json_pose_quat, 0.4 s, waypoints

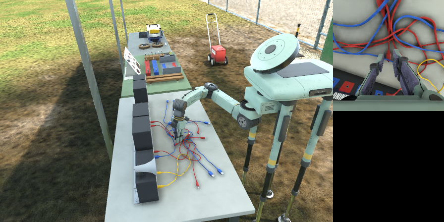R 676 -55 869, 13 7 -99, -50 87 0, 23. Base. Camera 820 1087 1808, -7 -85 -53, -99 12 -7
{"arm": {"position": [0.676, -0.055, 0.869], "rotation": [0.070, -0.258, 0.963, 0.017], "gripper": 0.023}, "base": [0.000, 0.000, 0.000]}

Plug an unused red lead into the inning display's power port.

{"arm": {"position": [0.675, -0.055, 0.841], "rotation": [0.085, -0.253, 0.963, 0.022]}}
